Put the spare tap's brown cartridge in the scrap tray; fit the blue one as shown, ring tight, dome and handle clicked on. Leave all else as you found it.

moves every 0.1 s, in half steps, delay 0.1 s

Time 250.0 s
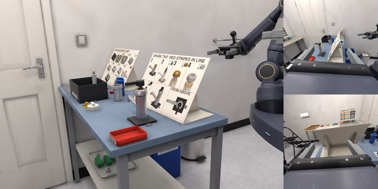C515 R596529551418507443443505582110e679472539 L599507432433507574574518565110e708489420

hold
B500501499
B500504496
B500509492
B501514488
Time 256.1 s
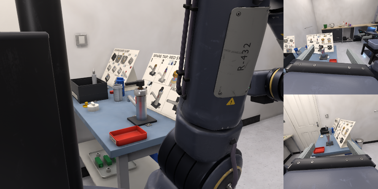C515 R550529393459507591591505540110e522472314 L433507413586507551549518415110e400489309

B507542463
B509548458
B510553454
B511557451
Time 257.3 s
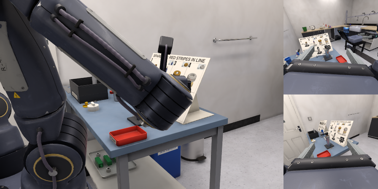C515 R505529393504507600600505496110e449472332 L409507463599507508507518402110e336489379

B514572437
B515571437
B515571437
B514568440
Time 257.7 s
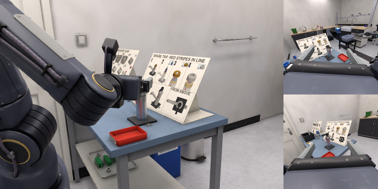C515 R487529398523507597597505477110e421472349 L406507486599507489488518402110e318489417

B513567441
B512564444
B512563445
B511557450
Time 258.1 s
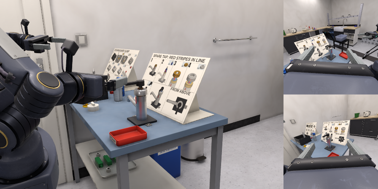C515 R472529407539507592592505460110e397472370 L407507507596507472471518406110e309489456

B511556451
B509550457
B508547460
B507541464
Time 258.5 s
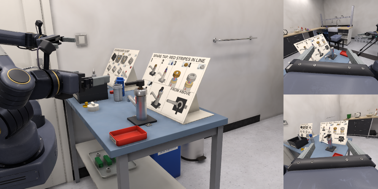C515 R461529416552507585585505448110e381472391 L411507524591507458458518411110e306489488

B507536468
B506531472
B504526477
B503521482
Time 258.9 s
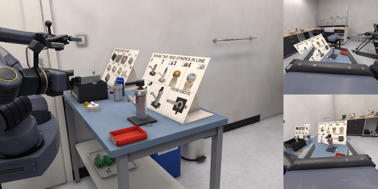C515 R454529422560507579579505439110e371472408 L415507535586507449449518416110e308489513

B502514488
B501508493
R502500498
hold
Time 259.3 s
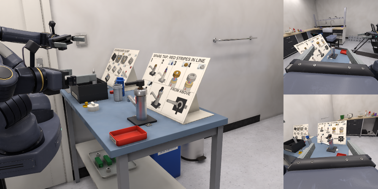C515 R452529424562507578578505437110e369472412 L416507538585507447447518417110e308489518

hold
hold
hold
L502500502
L509500502500498502500
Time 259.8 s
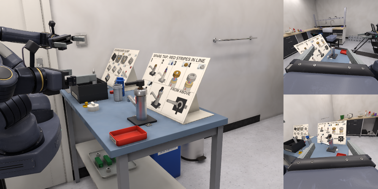C515 R452529424562507578578505438110e369472412 L416507538585507448447518417110e308489519

L522498506500496502500
L535498509502494502500
L548498513503492504500e516486527
L558498515503490505500e519484535
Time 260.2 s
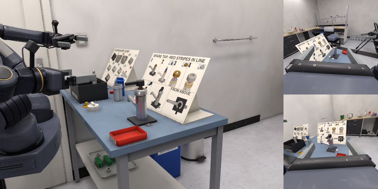C515 R452529424562507578578505437110e369472412 L423507539587509451450518415110e311486522

L570498512502488508500e528480539
L582498510502486508500e535476542
L589500506503484505500e542476545
L598500500503484505500e551476549
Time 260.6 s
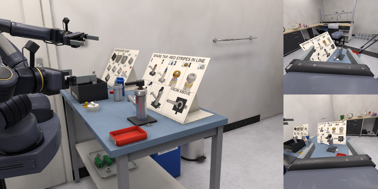C515 R452529424562507578578505437110e369472412 L438507541590514458456517412110e316483529

L602502491502484508500e557476550
L602504481500482508500e563478548
L602508471500482508500
L598512460498482509500
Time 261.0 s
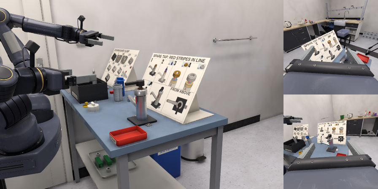C515 R452529424562507578578505437110e369472412 L460508538593520470466516407110e329478539

L588516449496482509500
L577520439496484511500
L569524431495484513500
L555528428493484516500
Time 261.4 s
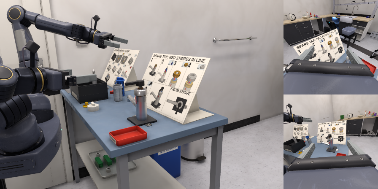C515 R452529424562507578578505437110e369472412 L480513525594528482478510403110e352474551

L539534423493486518500
L526538419494486520500e589504516
L515538423494486520500e586508513
L504542428496488521500e583510507
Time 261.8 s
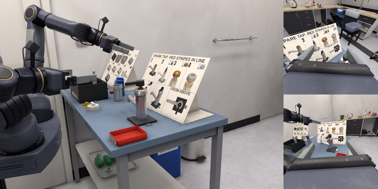C515 R452529424562507578578505437110e369472412 L487521508591541490488503401110e371475554

L492540430498492521500e572512502
L483538436498492521500e567514498
L479532447498492521500e558514496
L476528454500494518500e552514495
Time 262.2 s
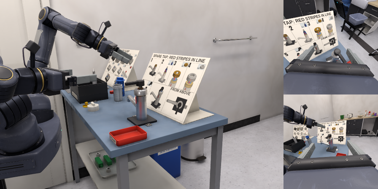C515 R452529424562507578578505437110e369472412 L484529494583555495495500400110e385478554

L475526460501496516500e544512495
L480520471501498514500e534510495
L484512481500498510500e524508497
L487508488499498506500
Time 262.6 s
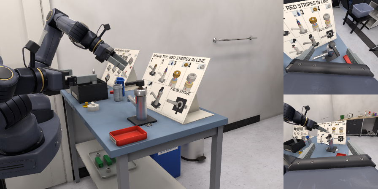C515 R452529424562507578578505437110e369472412 L480534487577563498497500400110e393480553

hold
L498500498
hold
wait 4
L496498503
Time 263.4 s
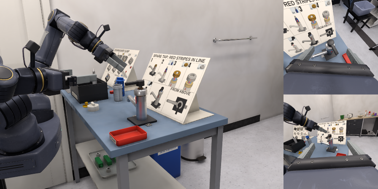C515 R452529424562507578578505438110e369472412 L480534487577564498497500400110e394480552

hold
L496498501
hold
L498498500
L500500500500500500460
L510510500
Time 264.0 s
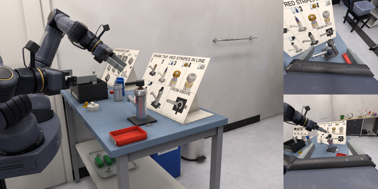C515 R452529424562507578578505438110e369472412 L479534487577564498497500400110e393480553

L524520499
L536530499
L543538499
L545540499
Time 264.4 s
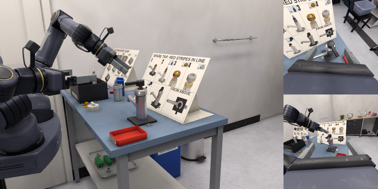C515 R452529424562507578578505437110e369472412 L484538486576565498498500400086e399482552

L545538499
L540534498
L533528499
L520520500
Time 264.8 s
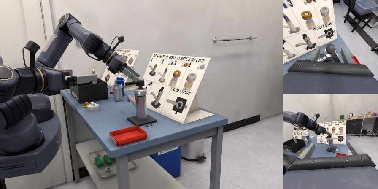C515 R452529424562507578578505437110e369472412 L495547486576565498498500400070e408487550

L513512502
L506506501
hold
hold
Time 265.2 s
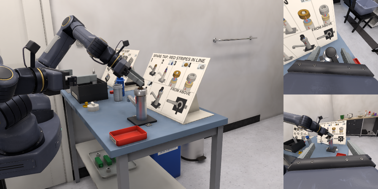C515 R452529424562507578578505437110e369472412 L498550486576564498497500400070e412489549

L498498500
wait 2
L498498500500502500460
L498498500500502500460
L496498501500500500460
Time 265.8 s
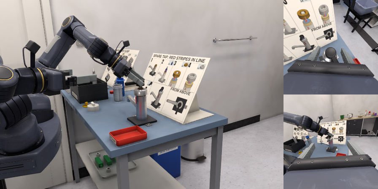C515 R452529424562507578578505438110e369472412 L499551486576565497497500400070e412489549

L496498501
hold
hold
hold
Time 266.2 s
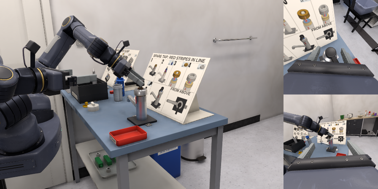C515 R452529424562507578578505438110e369472412 L498551486576565497497500400066e412489549

L498498500500500498460
L498498500500500498460
L498498500500500500463
hold
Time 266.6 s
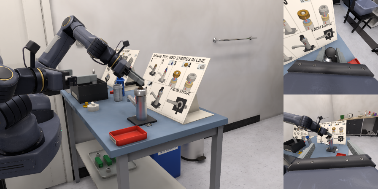C515 R452529424562507578578505438110e369472412 L499551486577564497497500400035e412489549

L498492500
L498480500
L498460502
L496444503
L496446499
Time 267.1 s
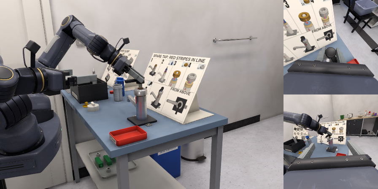C515 R452529424562507578578505438110e369472412 L499546486577564497497500400035e410488549

L495448495500502500500
L490470490500510500500
L484496483500516500500
L477520476500524500500e500508520
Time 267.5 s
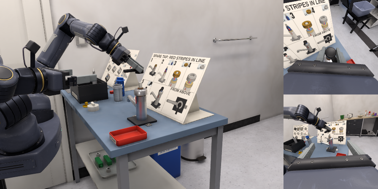C515 R452529424562507578578505438110e369472412 L498537485576565495494500400035e407486550

L471536469500530500500
L466548466500534500500
L464554463500536500500
L463560461500538500500
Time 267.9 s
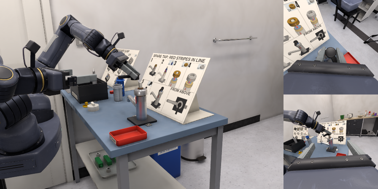C515 R452529424562507578578505438110e369472412 L491545477573564477470500405035e408489555

L463566461498538500500
L464570464498536500500
L464576464500536500500
L464580463500536500500
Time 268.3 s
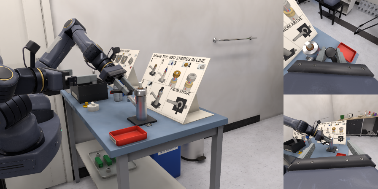C515 R452529424562507578578505438110e369472412 L485558470565564460448500415035e411493558

L464580464500534500500e545550511
L468578472500530500500e546558513
L473572479500522500500
L483570485500514500500
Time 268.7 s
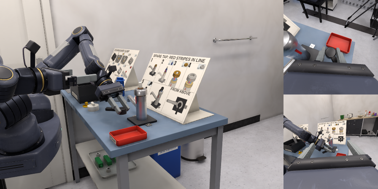C515 R452529424562507578578505437110e369472412 L477578462552565444427500432035e423506560

L491560494
L496542501
L498526500
L498514500500500500500
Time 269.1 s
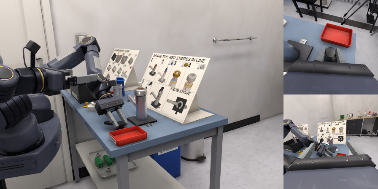C515 R452529424562507578578505438110e369472412 L476590461550564442424500435035e429517562

hold
hold
L498498500500500500540
L498498500500500500540
L498498500500500500540
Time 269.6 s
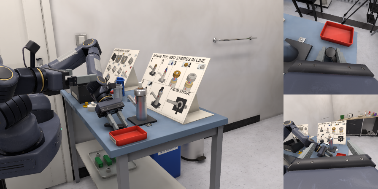C515 R452529424562507578578505438110e369472412 L476591461549564442424500435035e429518562

L498498500500500500540
L498498500500500500531
hold
hold
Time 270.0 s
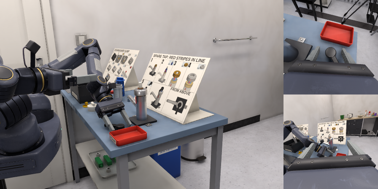C515 R452529424562507578578505438110e369472412 L476591461549565442424500435083e429517562

hold
L496496503
L488488511
L480474522
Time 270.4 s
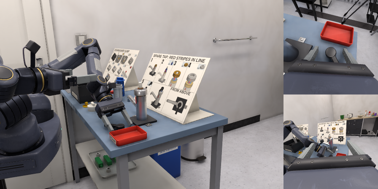C515 R453529424562507578578505438110e369472412 L475591461549565442424500435082e429517562

L472458534
L470444543500496500500
L485428544500488500500
L504416538500482500500e425418493
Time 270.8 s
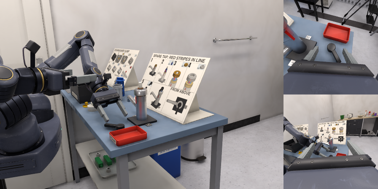C515 R452529424562507578578505438110e369472412 L470581469551565443425500433082e419507566

L519408535500476498500e425424483
L527410533500474500500e435440481
L534412536500470500500
L537428539500466500500
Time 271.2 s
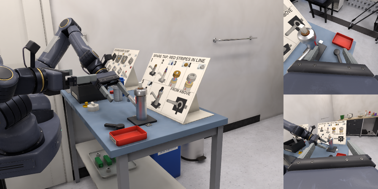C515 R452529424562507578578505438110e369472412 L476559478562564455441500419082e401489563

L537448541500464500500
L535468540500466500500
L534484536500470498500
L532496526502476498500
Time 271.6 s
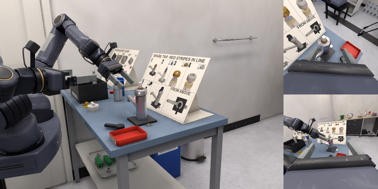C515 R452529424562507578578505438110e369472412 L484551486571564471463500407082e398485560

L535514513502484500500
L543526501500492500500
L542532494500496500500
L535530491
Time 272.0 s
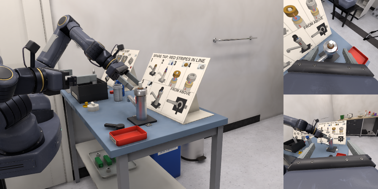C515 R452529424562507578578505437110e369472412 L493557487573565478471500404082e406489557

L523520491
L515514495
L505506497
L500500500
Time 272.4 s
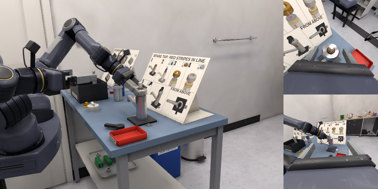C515 R453529424562507578578505437110e369472412 L497560485573564478471500404082e411492556

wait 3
L498498500500500500460
L498500500500500500460
L498500500500500500460
hold
hold
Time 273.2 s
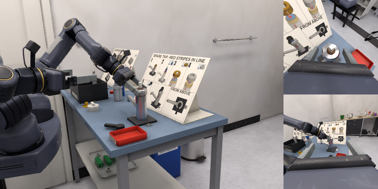C515 R452529424562507578578505438110e369472412 L498560485573565478471500404070e411492556

L498498500500500500460
L498498500500500500460
L498498500500500498490
L498494500500500500490
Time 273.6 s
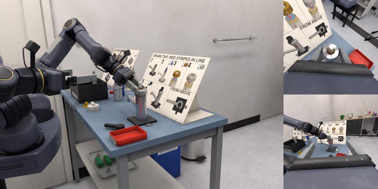C515 R452529424562507578578505438110e369472412 L498560485573564478471500404057e411492556

L498484500500500500490
L496470501
L496454501
L498438502
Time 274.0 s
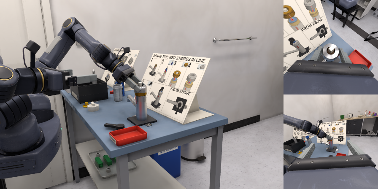C515 R452529424562507578578505438110e369472412 L497556485573564478471500404057e410491556

L496430503
L494432509e478492513
L489450527
L485474548
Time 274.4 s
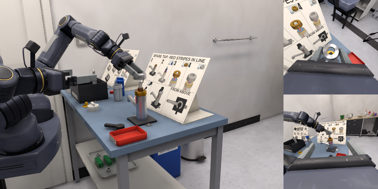C515 R452529424562507578578505438110e369472412 L497541488573564478471500404057e403487559

L478496570
L469510590
L465516599
L468524601
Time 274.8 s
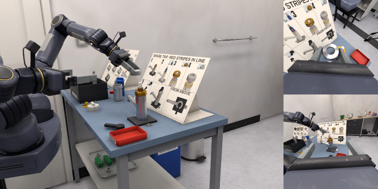C515 R452529424562507578578505438110e369472412 L491542506573564478471500404057e389485567

L470538594
L471554588
L474572575
L481582555
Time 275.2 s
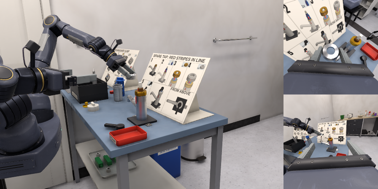C515 R452529424562507578578505438110e369472412 L485554525573564478471500404057e379486572

L487578537
L492564522
L493560518e524512507
L491570516500500502500e527548550
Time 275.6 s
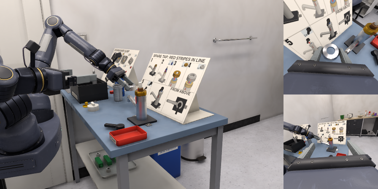C515 R452529424562507578578505437110e369472412 L484567531573564478471500404057e381486572

L492584520e529586584
L495580515e527598584
L497566507500500498500e524590567
L498548500e519568543
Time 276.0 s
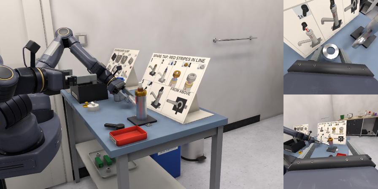C515 R452529424562507578578505438110e369472412 L482586534573565477471500404057e389506589

L498530500e511540522
L498516500e506520509
Le503508504
hold
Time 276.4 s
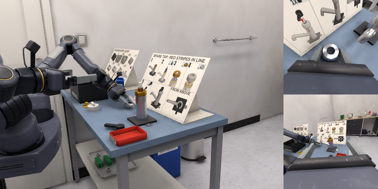C515 R452529424562507578578505438110e369472412 L483591534573565477471500404057e390512592

hold
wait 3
L498500498
hold
L498498498
